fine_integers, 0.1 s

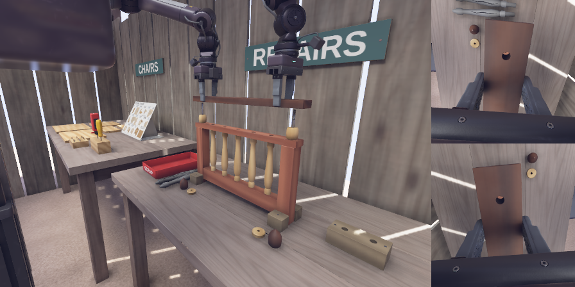R 543 -230 373, 0 1 -100, -100 7 0, 47. L 566 109 373, 0 0 -100, 100 -7 0, 47. Base. Camera -38 -539 406, 68 69 -25, 71 -71 0
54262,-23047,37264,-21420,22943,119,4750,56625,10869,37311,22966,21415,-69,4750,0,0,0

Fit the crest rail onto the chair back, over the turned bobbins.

54166,-23086,37173,-21448,22989,61,3761,56570,10839,37144,22975,21460,-2,3760,-11,-8,2
